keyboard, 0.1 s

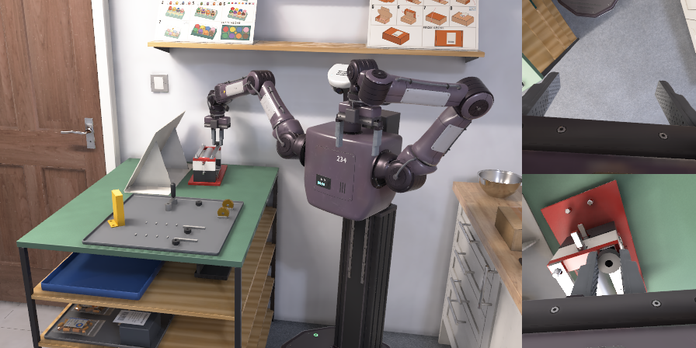R -188 636 2277, 0 100 0, 95 0 -30, 23. L 274 395 1392, 0 100 0, 72 0 -70, 110. Base. Camera 779, 1 33 95, 100 -2 0

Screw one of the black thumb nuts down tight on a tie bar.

R> e11 x23
